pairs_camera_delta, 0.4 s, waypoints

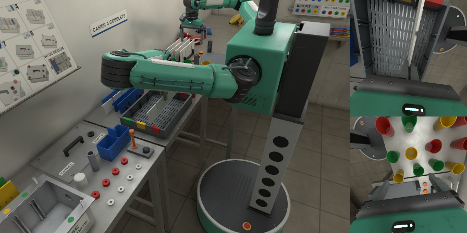R 96 -436 1386, 4 79 61, -90 -23 36, 110. L -53 -94 1185, 5 79 61, 90 23 -37, 4. Base. Camera 1618, -4 -79 -61

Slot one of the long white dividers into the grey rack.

L: position x=-2 y=+7 z=+6 rotation rx=+0.1 ry=-0.3 rz=+0.3 grip=-4 | base forward=+0 left=+0 turn_left=+0.0
